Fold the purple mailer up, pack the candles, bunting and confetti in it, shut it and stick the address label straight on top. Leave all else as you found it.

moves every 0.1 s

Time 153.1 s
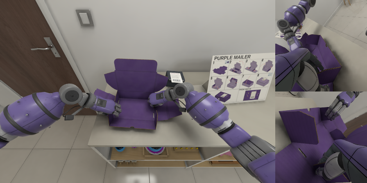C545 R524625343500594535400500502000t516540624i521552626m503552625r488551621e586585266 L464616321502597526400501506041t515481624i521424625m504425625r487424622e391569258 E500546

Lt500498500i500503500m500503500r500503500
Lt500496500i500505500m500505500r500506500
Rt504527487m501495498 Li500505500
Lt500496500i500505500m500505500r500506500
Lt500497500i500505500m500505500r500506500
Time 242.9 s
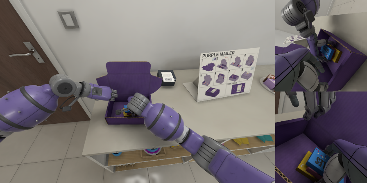C545 R492625333500600500482500598070t515504624i521588625m504589626r487589621e559594269 L460603337500585553400498504026t515474624i521433625m504433625r488432621e391568258 E500546

R500477500
R500469500
R499465500500499500500t500503500i500497500m500497500r500497500
R498464500503498502500t500508500i500492500m500492500r500491500
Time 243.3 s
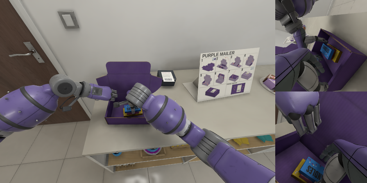C545 R491611333499600501481499598066t515506624i521587625m504587626r487588621e559590274 L460603337500585553400498504026t515474624i521433625m504433625r488432621e391568258 E500546

R497464501505497505500t500512500i500488500m500488500r500488500
R498459500507494508500t500511500i500488500m500488500r500488500
R499453500509492511500t500510500i500490500m500493500r500495500e515492504
R502448497510491512500t500503500i500495500m500494500r500495500e518491504
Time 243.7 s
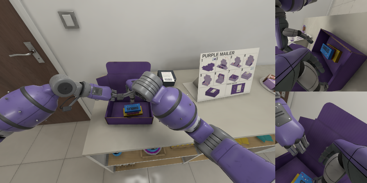C545 R490592334485598512473484595040t515519625i521573625m504575626r487576621e562588276 L460603337500585553400498504026t515474624i521433625m504433625r488432621e391568258 E500546

R505448495509492512500t500502500i500497500r500496500e516492504
R508449495507494509500t500499500m500499500
R509448496505497506500t500504499i500496499m500499499
R507447501503501502500t500502500i500499500m500499500
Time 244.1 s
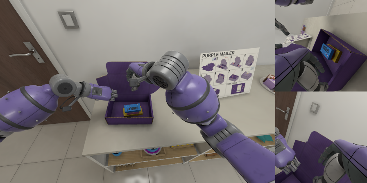C545 R493568332472594521469471591036t515521624i521570625m504572625r487572621e567583280 L460603337500585553400498504026t515474624i521433625m504433625r488432621e391568258 E500546

R504448508501505498500t500503500i500499500m500498500
R496455518498509493500t500506500i500498500m500497500e480452538
R488462527496511489500t500501500i500501500m499500500e481436540
R481470534495512487500m500501500e479428535
